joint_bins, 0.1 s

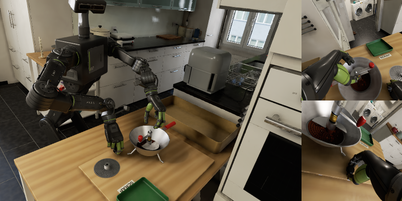R joints 74 64 -106 122 30 -80 112, 415 -320 849, -1 0 -100, 78 -63 -1, 23, tips 15 28 124, 24 66 125, 6 67 125, -10 43 56, -22 42 51. L joints 76 -14 -73 55 49 -58 56, 557 -248 1002, -8 -34 -94, -94 33 -4, 42, tips 15 -18 124, 23 -75 125, 6 -76 125, -10 -40 66, -21 -39 60. Torso joints 450. Base. Camera 766 -1016 1527, -25 86 -45, 94 33 10

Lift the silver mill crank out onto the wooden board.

128 128 128 128 128 128 128 24 127 122 130 128 131 129 128 131 129 128 128 128 128 128 128 129 128 117 126 132 135 135 87 128 128 128 128 128 128 128 128 128 128 128 128 128 128 128 128 128 128 128
